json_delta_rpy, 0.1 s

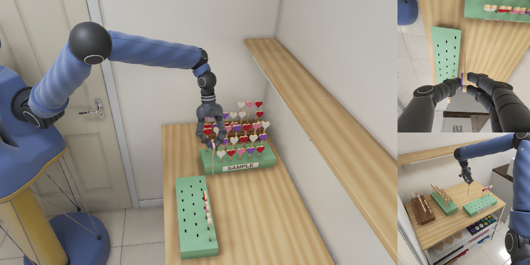R 321 -939 346, -25 -24 -94, 62 -79 4, 7, tips 0 -15 177, 15 14 178, -15 15 178. Base. Camera -531 -1324 1119, 70 37 -61, 47 -88 0

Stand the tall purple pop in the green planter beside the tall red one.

{"arm": {"position": {"x": -20.3, "y": -4.7, "z": -10.6}, "rotation": {"roll": 0.0, "pitch": 0.0, "yaw": -1.1}, "grip": 0.00}}
